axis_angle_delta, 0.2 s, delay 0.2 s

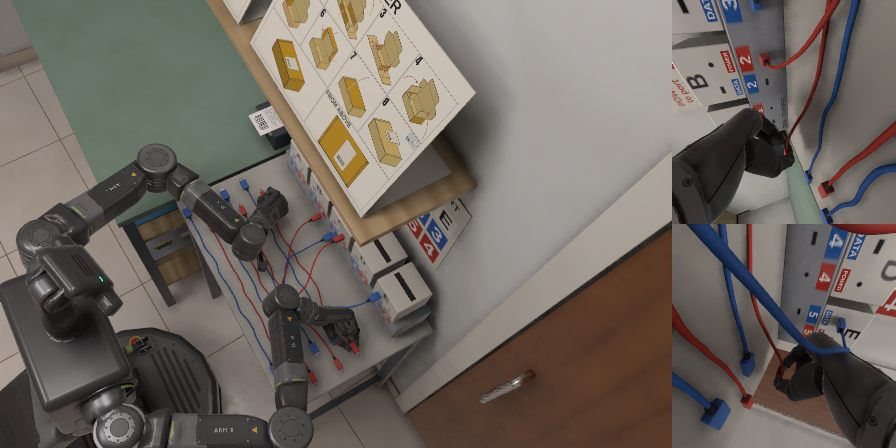R 590 -260 45, 9 -85 -52, 100 10 0, 0, tips 15 36 124, 16 59 126, 7 44 64, -10 41 57, -21 41 51. L 589 201 41, 7 83 -56, -100 8 0, 1, tips 15 -35 125, 16 -58 126, 7 -44 66, -10 -40 58, -21 -40 53. Base. Camera 269 -489 1544, 27 32 -91, 86 -50 8

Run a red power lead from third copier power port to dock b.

right position: -0.4 2.5 6.1; rotation: 0.12 0.03 0.99 18.1; gripper: 0.0; thumb: 0.1 0.8 -0.2; index: 0.1 -0.9 -0.3; middle: 0.0 0.1 0.1; ring: -0.1 0.1 0.0; little: 0.0 0.0 0.1
left position: -0.2 -1.6 5.5; rotation: -0.01 0.00 -1.00 16.4; gripper: 0.0; thumb: 0.1 -0.9 -0.3; index: 0.1 0.8 -0.3; middle: 0.0 0.0 -0.1; ring: -0.1 -0.1 -0.1; little: 0.0 0.0 0.0
base: 0.0 0.0 0.0
